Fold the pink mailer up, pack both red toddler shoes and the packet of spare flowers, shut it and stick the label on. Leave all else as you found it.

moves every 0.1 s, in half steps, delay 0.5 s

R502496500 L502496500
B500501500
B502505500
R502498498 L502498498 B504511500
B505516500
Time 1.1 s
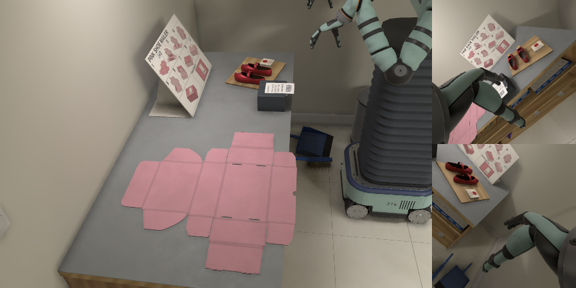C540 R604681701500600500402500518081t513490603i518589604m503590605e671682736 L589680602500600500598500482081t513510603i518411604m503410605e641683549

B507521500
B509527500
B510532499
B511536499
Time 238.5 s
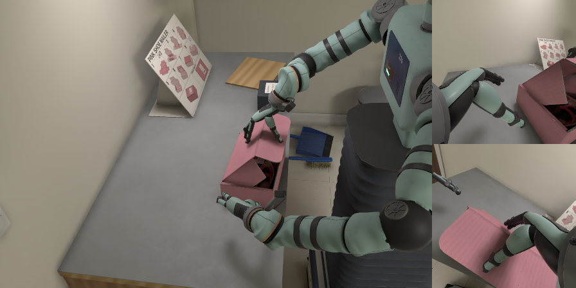C540 R516686472506595471405514528081t513490603i517589604m504590605e558668545 L496702430513563577594517471081t513510603i518412605m503411606e567643359

Rt500499500 L481508523492534511500
Rt500501501 L481508523494534511500
Rt500501502 L483508525494532509500
L487514536494524507500
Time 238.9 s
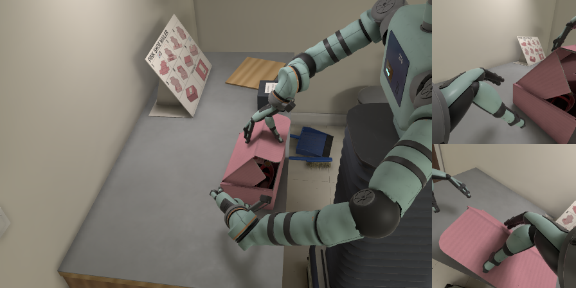C540 R516686472506595471405514528081t513488602i517589604m504590605e558668545 L490705434529569567579522443081t513510603i518412605m503411606e554647372

Rt501503501 L493520545495514505500
L499524555497506504500
Rt501504501 L503528558
L510526549
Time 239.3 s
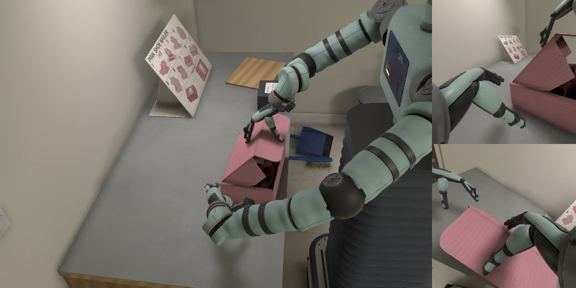C540 R516686472506595471405514528081t512487601i517589604m504590605e558668545 L486708438540574555560525424081t513510603i518412605m503411606e544650390

Rt500503500 L519522537
L527518526
Rt500500499 L529516520500500500500
Rt499497499 L518506510
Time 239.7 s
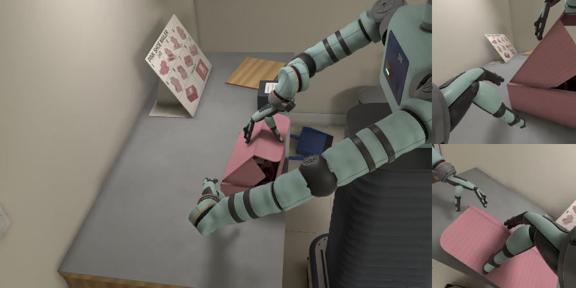C540 R516686472506595471405514528081t513488602i517589604m504590605e558668545 L484714449542576549551525417081t513510603i518412605m503411606e540656407

Rt499495498 L509498504
L505496503
Rt500499500
Rt501502502
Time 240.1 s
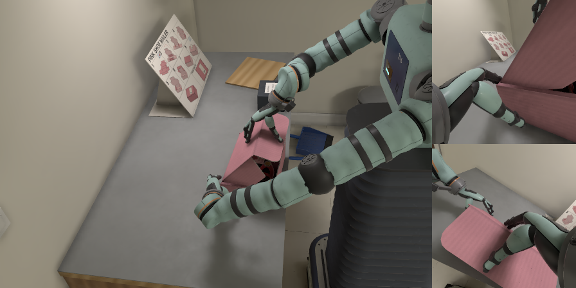C540 R516686473506595471405514528081t513490602i517589604m504590605e558668545 L488720456542577549551524417081t513510603i518412605m503411606e542658404

Rt501503503 Li501498499
hold
Rt500503501 L506494501
Rt500504501
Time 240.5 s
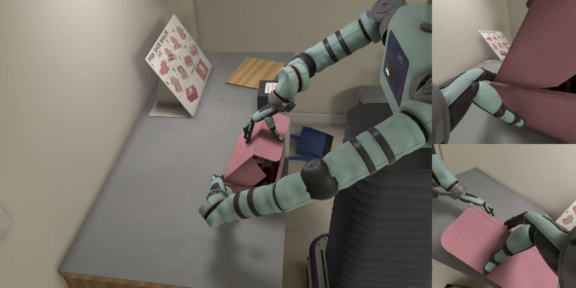C540 R516686472506595471405514528081t512486600i517589604m504590605e558668545 L489720457542576549551524417081t513510603i517412605m503411606e542658403

Li501497499
Rt500504501
hold
L504496503
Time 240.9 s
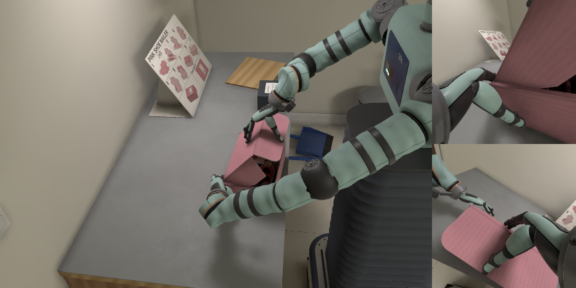C540 R516686472506595471405514528081t513487602i517589604m504590605e558668545 L489720457542576549551524418081t513510603i518412605m503411606e542658403

Li499500500
hold
hold
hold
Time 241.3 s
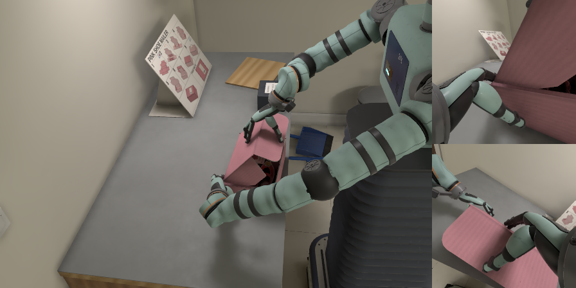C540 R516686472506595471405514528081t513489603i517589604m504590605e558668545 L489720457542576549551524417081t513510603i518411604m503411606e542658402

Rt501501501m500499501
hold
hold
R512518500503500507500t500501500m499499500 L506496501
R519538498503498513500 L510496500500498500500
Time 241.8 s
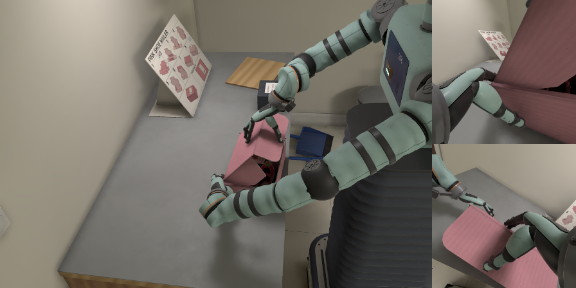C540 R516686472506595471405514528081t513490603i517589604m504590605e558668545 L489720457542576549551524417081t513510603i518410604m503411606e542658402

R516542499505498517500
R508540502506498520500
R493538507505500517500 Li501501501
R482536509503500513500 Li501502501
R478532510t499504500m500498501
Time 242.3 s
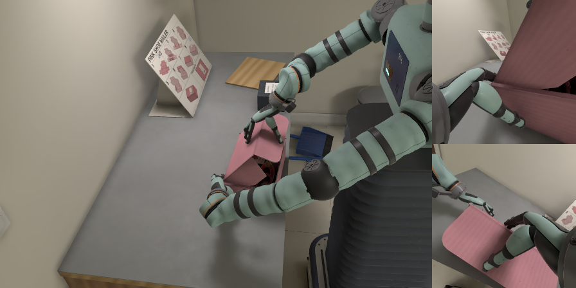C540 R518689472503596472405511528081t513490603i517589604m504590605e560671546 L490720457542576549551524418081t513510603i517410604m503411606e543657400

R478528510499500504500
R491524506502500511500t498505500m500497501 Li501502501
R506520501505500517500t498506501
R513520498506502520500t499506502m499496501
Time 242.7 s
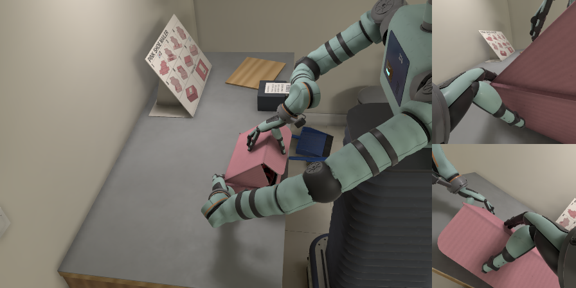C540 R517698473490597476404497527081t514488602i517589604m503591605e562673548 L490720457542576549552524418081t513510603i517410604m503411606e543657400

R515518499505500517500 Li502503501
R511510498502500511500m499495501e502502500
R506504501t500504501 Li502502501
Rm499493501
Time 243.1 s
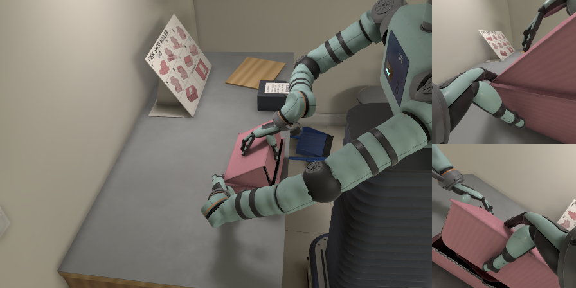C540 R514702474485596477404491526081t513490602i517589604m504591605e562674549 L490720457542576549552524418081t513510603i517410604m503411606e543657400

Rt500503500m499492502
hold
Rm499492502
Rt501503501m499491502
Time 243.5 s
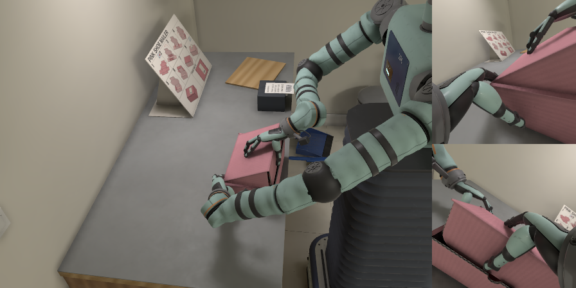C540 R515705473472594480406478526081t512491603i518590604m504593605e564676549 L490720457542576549552524418081t513510603i518411604m503411606e543657400

hold
Rm499490502 Li500501500
Rt501504501
hold
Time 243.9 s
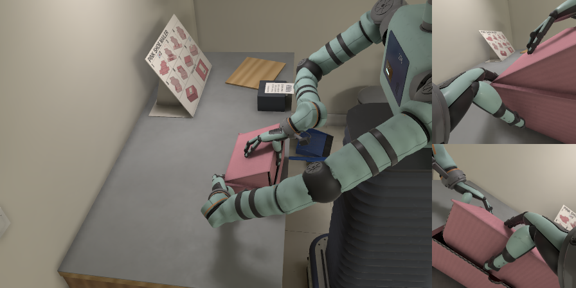C540 R516705473472594480406478526081t512492603i518590604m504592605e564676549 L490720457542576549552524418081t513510603i518411604m503411606e543657400

Rm499490501
hold
Rm498489501 Li500499500
hold
Li500498499
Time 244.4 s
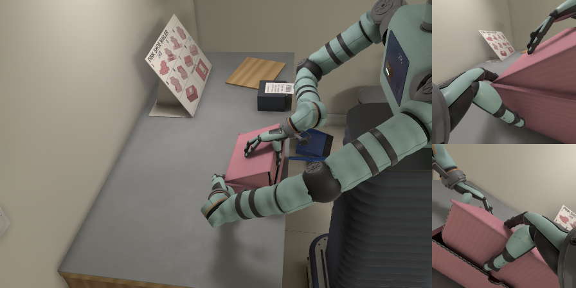C540 R516705473472594480406477526081t513491603i517589604m504591605e564676549 L490720457542576549552524418081t513510603i518412605m503411606e543657400

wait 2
Rm499489501
Rt502504501 Li500498499
hold
Rm499488501
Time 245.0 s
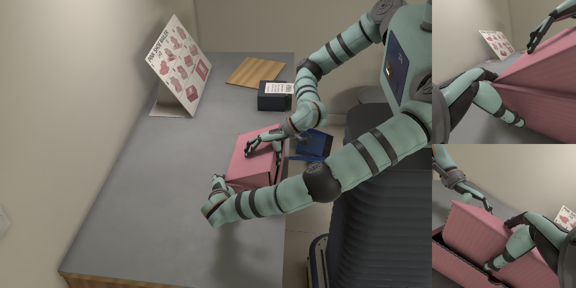C540 R515705473472594480406477526081t513491603i517589604m503591605e564676549 L490720457542576549552524418081t513510603i518412605m503411606e543657400

Li501497499
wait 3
R508502502503500484500m498488502 Li500501500
R512504502508500471500
R512508500509500465500m498486502
R513510498510502463500 Li499499500
R511508498509502465500t500503501m497484502e492494470
R507508497509500467500 Li500497499
R504510499506500479500t499498500m499492501
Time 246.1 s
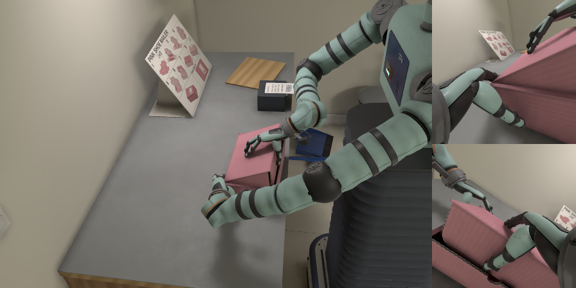C540 R516705473478596483405483525081t514491603i518589604m504592604e564676547 L490720457542576549552524418081t513510603i518411604m503411606e543657400

R504510501t498496500m500497501
Rm500500501
Rm501502501 Li500501500
Rt500499500m501503501
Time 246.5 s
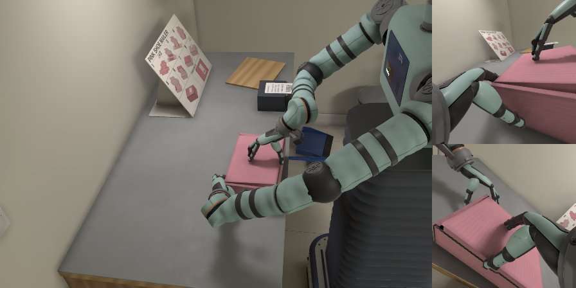C540 R518707473499599489403502525081t514493604i517589604m503585606e563675543 L490720457542576549552524418081t513510603i518412605m503411606e543657400

Rm501505501
Rm502506501
Rm502508500
Rm502509500
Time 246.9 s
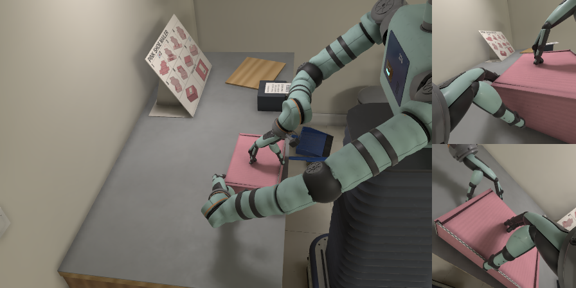C540 R519708473507599493404509525081t513490603i517589604m502581606e562675540 L490720457542576549552524418081t513510603i518410604m503411606e543657400

Rm502510500
Rm502511499
Rm503512499
Rm503513499
Rm503514499
Rm503514498
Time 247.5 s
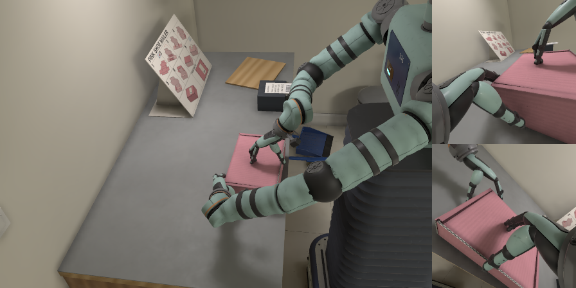C540 R519708473507599493404509526081t513490603i517589604m502582606e562675540 L490720457542576549552524418081t513510603i518411604m503411606e543658400

Rm503514498
Rm502512498
hold
Rm501509498
hold
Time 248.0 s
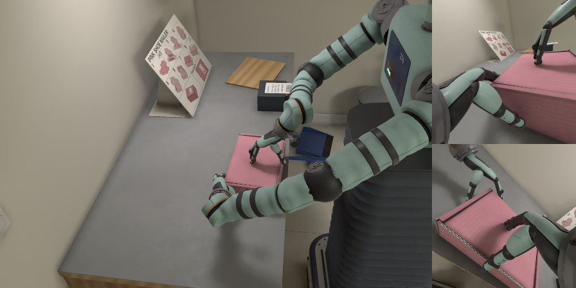C540 R520708473507599493404509526081t513490603i517589604m503585606e563675540 L491720457542576549552524418081t513510603i518411604m503411606e543658400

Rm500505499
R499506504m500503499
Rm500502500
Rm499502500
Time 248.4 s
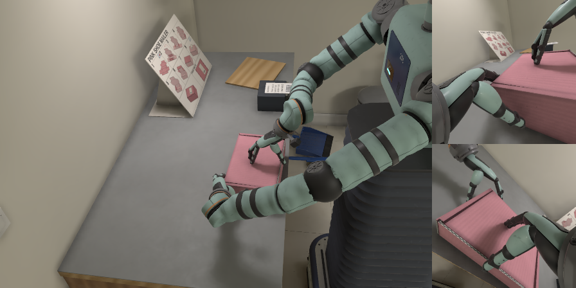C540 R520708472507600493404509526081t513490603i517589604m505593605e562675540 L490720457542576549552524418081t513510603i518411604m503411606e543658400

Rm499501500
Rm499500501
Rm499499501
Rm499498501
Rm498498501
Rm498497501
Rm498497502
Rm498496502
Rm498495502
hold
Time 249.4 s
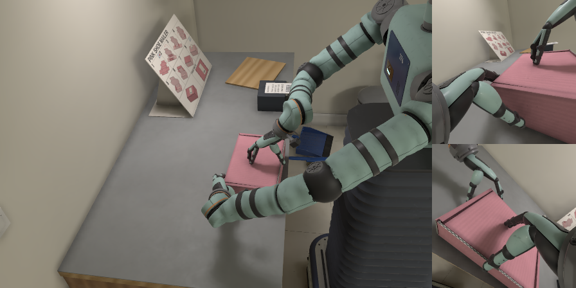C540 R519708473507600493404509525081t513490603i517589604m504593604e562675540 L490720457542576549552524418081t513510603i518411604m503411606e543657400

Rm498494502
hold
Rm497493502
hold
Rm497492502
hold
Rm498491502
hold
Rm497490502
hold
Rm497489502
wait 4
Rm499490503
hold
hold
hold
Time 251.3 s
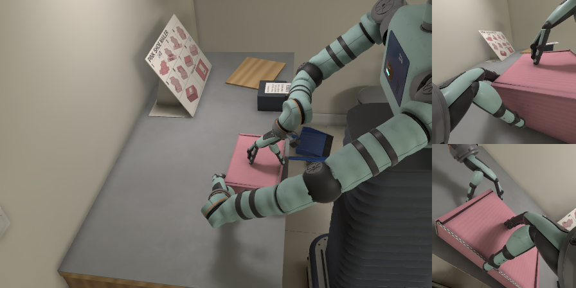C540 R519708473507600493403508525081t513490603i517589604m503590606e562675540 L490720457542576549552524418081t513510603i518411604m503411606e543657400

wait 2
R512492502505496507500m499491501 L490482478
R520478502511490517500 L481464455
R521480506513492525500m500501499 L488450447
R522494513511496529500m501507499 L501440445
R523504517508498530500m501508499 L509430445
R522510521508500532500m501506499e508508522 L512430449
R518514522506500532500 L510454471
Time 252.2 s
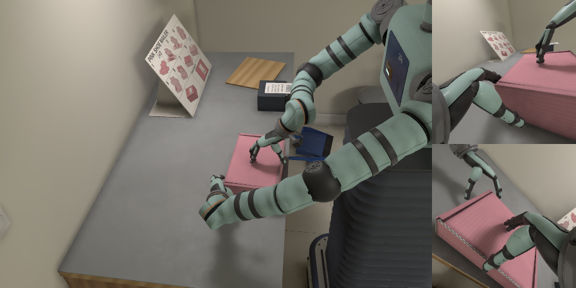C540 R520707473502600496403503523081t513490603i517589604m502582607e563675540 L488718453542576549552524418081t513510603i518411604m503411606e542657400

R514516521506500532500 L504482493
R510518520506500532500 L502496502
R502520519506500530500
R487512514504500519500
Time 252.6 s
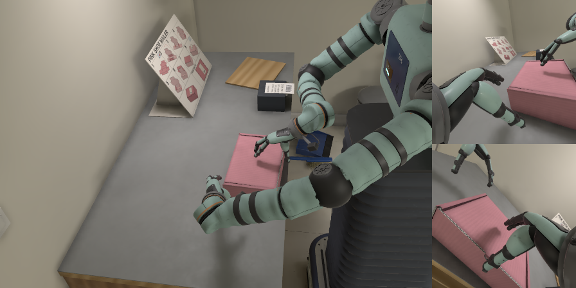C540 R524707476476597505405476519081t513490603i517589604m503588606e565678544 L488703439541577549552524418081t513510603i518411604m503411606e544646385

R475502511e480478506
R469498510e476472505
R467498510e479474504
R465498511e481476504
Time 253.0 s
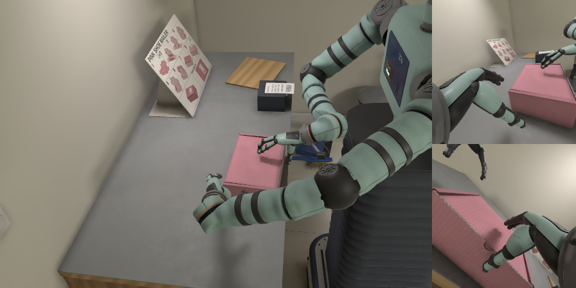C540 R525710480456589508412455517081t513490603i517589604m503590605e567679547 L488701438542576549552524418081t513510603i518411604m503411606e544644384

R471494511e485480505
R494482509499500504500e494490507
R517472508500500508500t500502501e504504509
R527468508502500511500t500501500e511510508
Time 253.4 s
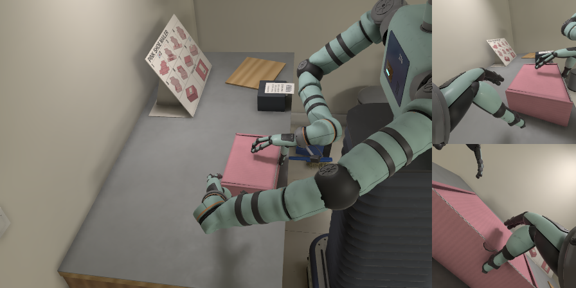C540 R518712483451587510415450516081t513488603i517589604m503590605e563675549 L488701438542576549552524418081t513510603i518411604m503411606e544644384

R527470508502500509500e511512506
R517480506e505506503
R505494503500502502500e500502500
hold
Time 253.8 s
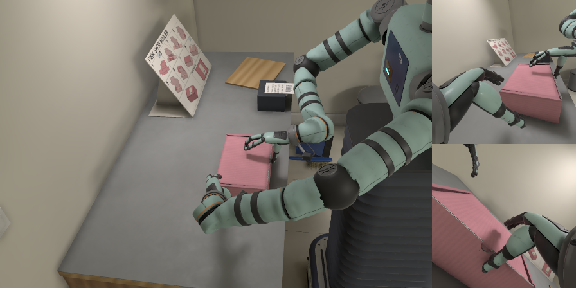C540 R516708484449585510416448516081t513489603i517589604m503590605e562673551 L488701438542576549552524418081t513510603i518411604m503411606e545644384

R502498500
hold
hold
hold
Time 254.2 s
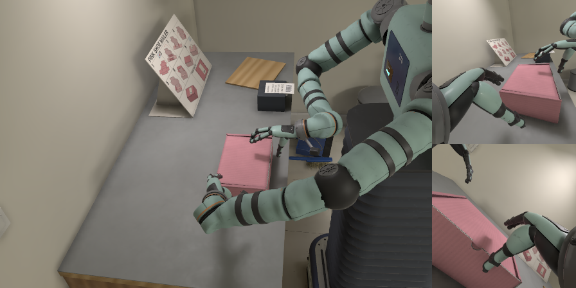C540 R519704485445583511419444516081t513490603i517589604m503590605e564675552 L488701438542576549552524418081t513510603i518411604m503411606e544645384

hold
hold
hold
hold
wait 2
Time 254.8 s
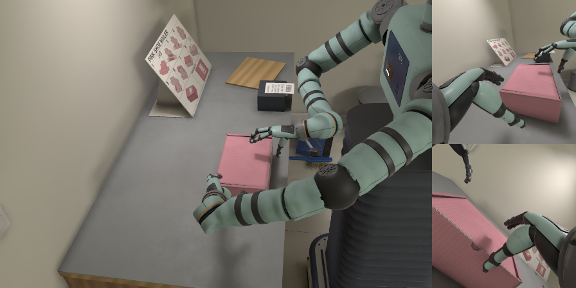C540 R519705485445583511419444516081t513490603i517589604m503590605e564675551 L488701438542576549552524418081t513510603i518411604m503411606e544644384

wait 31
R518488540501498506500t500505501i500496501m500496500 L510492510486502507500
R535478579502496513500t500511501i500491501m500490500 L516488520474504515500
R542476592501494515500t500513501i500488501m500488500e524482593 L522486525470504516500
R542478594503496513500i500488500m500488500e534482593 L522486525470504516500
R542480592503498513500t500507501i500489500m500488500e541484588 L520488522472504519500
R545486589503498513500t500505499i500489500m500488500e540476584 L520490520472504519500
R550494586502500511500i500490500m500489500e552480578 L519488518470506516500
R555502583502502509500t500506499i500495500m500495500e565482574 L518488520470506516500
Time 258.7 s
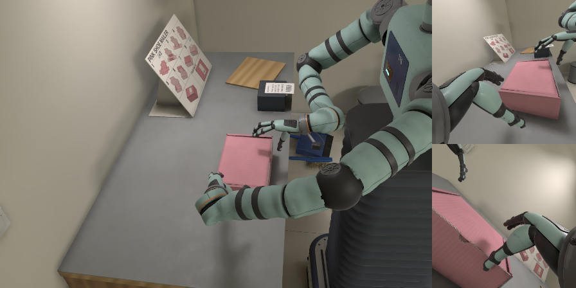C540 R523702496440580510422440514075t513495604i517583605m503584605e568674566 L490701440537585538549517414081t513510603i518411604m503411606e545637380

R559506583502502509500t500501500i500499500m500499500e564476568 L520490522472504517500
R561504584502502509500t500509499i500494499m500496499e568470567 L522488523472504517500
R559506583502502509500t500501500i500498500m500498500e573466562 L522490523470506516500
R559506583502502509500t500505500e567456554 L518490520473504515500
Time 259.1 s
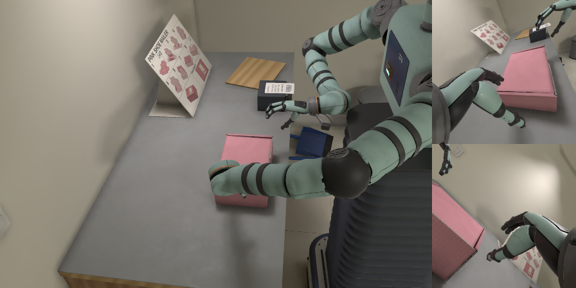C540 R533698516433574509427432511050t513506605i517569605m503569605e578669585 L494699444525595517544504411081t513510603i518411604m503411606e545626379

R557506581500502508500t500507500i500496500m500498500e570454549 L510492510484502509500
R557506581500502508500t501519497i500489498m500494499e575454544
R557504579502502509500t500502500i501500500m500499500e576450540
R555504579502502509500i500505500m500502500e572452529 L503498496
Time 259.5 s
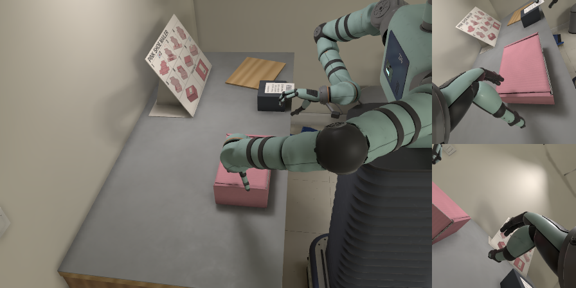C540 R545699534429569511432428511040t513511604i517563605m503564605e594662600 L497698448513599495542490410081t513510603i518411604m503411606e542612386

R557504579503502507500e569450522
R555504579503502507500e565456513
R548504567500502508500e567464510
R540504555501502506500e581476502
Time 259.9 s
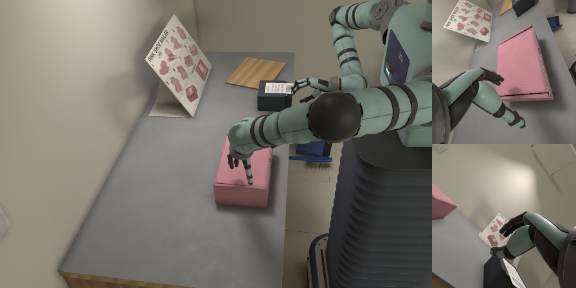C540 R556701551425565511436424511029t513518604i517559605m503562605e606654608 L499697450507599484541483410081t513510603i518411604m503411606e541607390

R533504548501502504500t500499500e599484494
R499518536501500504500e567510489
R456538524e516538491
R455532509
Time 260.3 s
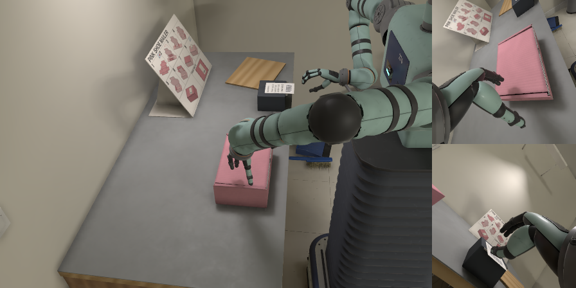C540 R569702568422561513440421510035t513516604i517563605m503563605e621643613 L499697450507599485541483410081t513510603i518411604m503411606e541607390

hold
R498498498
hold
hold
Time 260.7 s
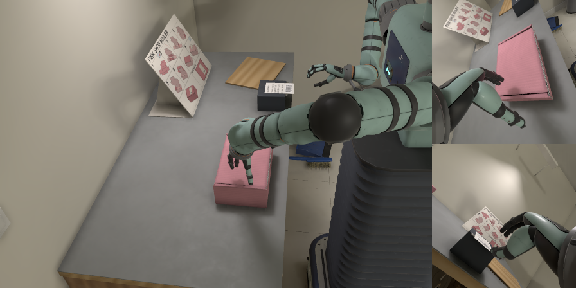C540 R573705579419557513443418510036t513515604i517564605m503564605e638640612 L499697450507599485541483410081t513510603i518411604m503411606e541607390

hold
L500498498
R501498496 L499500496
hold
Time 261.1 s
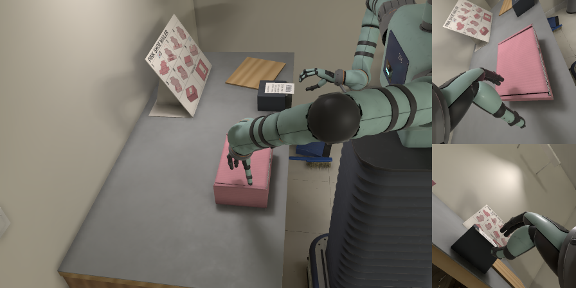C540 R567709581419557514444418510036t513515604i517564605m503564605e638645611 L499697450507599484541483410081t513510603i518411604m503411606e541607390

hold
hold
hold
hold
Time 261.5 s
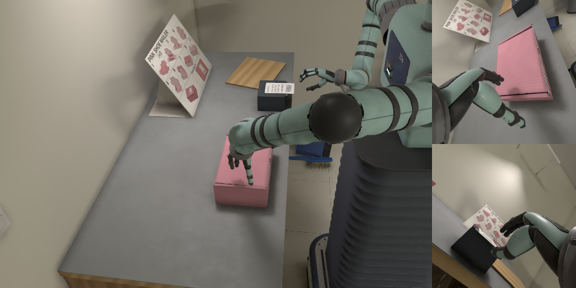C540 R567709581419557514444418510036t513515604i517564605m503564605e638645611 L499697450507599484541483410081t513510603i518411604m503411606e541607390

hold
hold
hold
hold
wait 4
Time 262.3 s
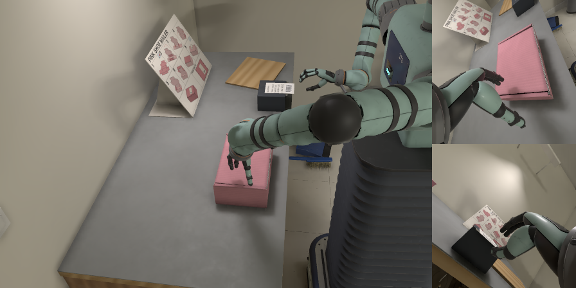C540 R567709580419557514444418510036t513515604i517564605m503564605e638645611 L499697450507599484541483410081t513510603i518411604m503411606e541607390

hold
R481512502t500502500i500499500m500499500
R462524507t500505500i500496500m500495500
R458520506
R462510507t500505500i500496500m500495500
R466502505t500504500i500496500m500495500
R471498504t500504500i500496500m500495500 L502496498
R484496501t500504500i500496500m500495500
R496496499t500504500i500496500m500495500
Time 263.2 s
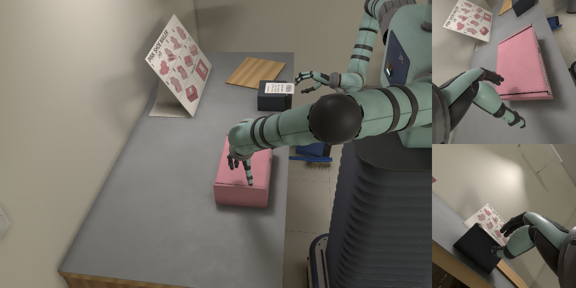C540 R561713582419557514444418510029t513519604i517561605m503560605e635650611 L499697450507599484541483410081t513510603i518411604m503411606e541607390

Rt499504500i500496500m500495500
Rt499504500i500496500m500495500
Rt500504500i500496500m500495500
Rt500505500i500496500m500495500
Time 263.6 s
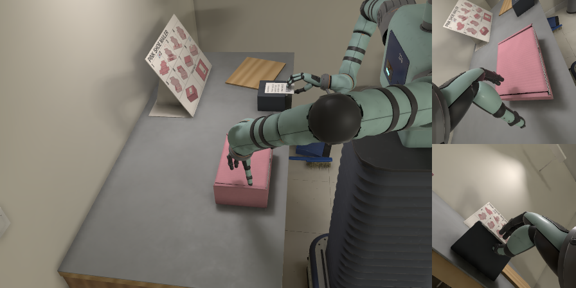C540 R554714583419557514444418510021t513522605i517557605m503555605e633651610 L499697450507599484541483410081t513510603i518411604m503411606e541607390

Rt500505500i500496500m500499500
Rt500505500i500496500
Rt500505500i500496500m500500499
R500496498t500500499i500495500
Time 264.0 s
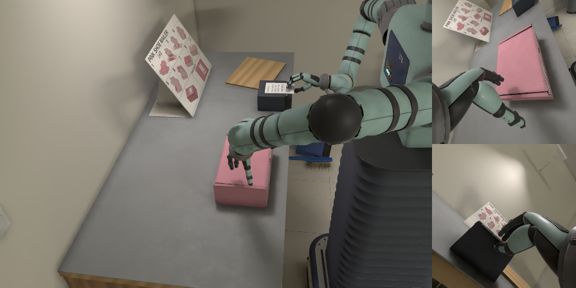C540 R554714583419557514444418510010t513527605i517552605m503549605e632651610 L499697450507599485541483410081t513510603i518411604m503411606e541607390

R492484500t500504498i500498499m500497499
R481470502t501510496i500494497m500495498
R477462503t502516494i500493496m500494498
R477458503i500493497
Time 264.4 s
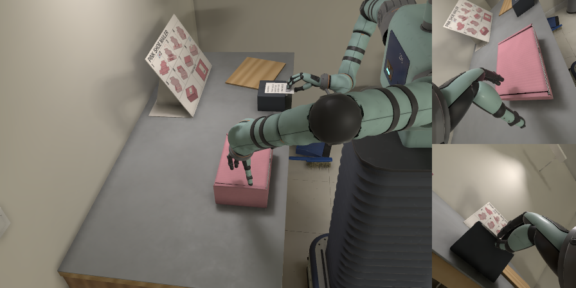C540 R554714583419557514444418510004t513532605i517548605m503549606e632651610 L499697450507599485541483410081t513510603i518411604m503411606e541607390

R479454502i499492497
R477452502e482464509
R477450503t501510496m501496498
R479444504t501511496
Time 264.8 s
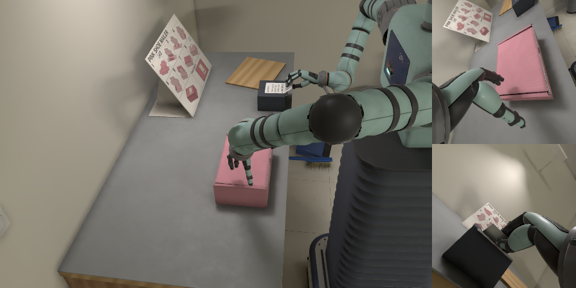C540 R551709584419557514443418510000t513536603i518546604m503546605e631648612 L499697450507599484541483410081t513510603i518411604m503411606e541607390

R485434501
R494432499
R498456498i500491496m500495498
R500484498
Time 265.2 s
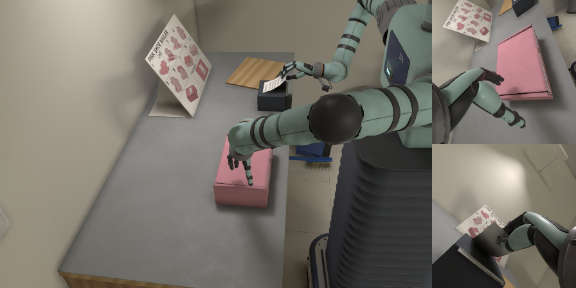C540 R546700584419558514443418510000t513537603i517545604m503546605e629642613 L499697450507599484541483410081t513510603i518411604m503411606e541607390

hold
hold
hold
hold
